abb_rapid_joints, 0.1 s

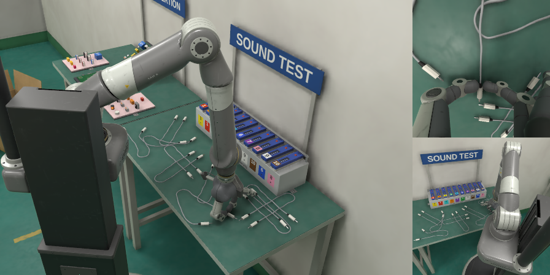R joints 78 54 0 119 46 6 -93, 166 -429 805, 7 -5 -100, 83 -55 9, 7, tips 0 -16 158, 30 125 157, 0 13 160, -30 125 157. Torso joints 888. Base. Camera -973 -443 1912, 82 7 -57, 9 -100 1
MoveAbsJ [78.0,54.5,-0.2,118.7,45.7,5.5,-93.1], vmax, fine, tool0;
g_MoveTo 6.6;
Set_thumb [0.0,-16.5,157.6];
Set_index [30.3,124.8,156.6];
Set_middle [0.0,13.4,160.0];
Set_ring [-30.3,124.8,156.6];
Set_torso [887.8];
Set_base [0.0,0.0,0.0];

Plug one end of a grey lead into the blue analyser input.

MoveAbsJ [78.2,54.5,0.0,118.7,45.7,5.4,-93.1], vmax, fine, tool0;
g_MoveTo 0.0;
Set_thumb [0.0,-13.7,157.7];
Set_index [30.3,124.8,156.5];
Set_middle [0.0,8.4,160.0];
Set_ring [-30.3,124.8,156.5];
Set_base [-0.2,0.0,0.0];
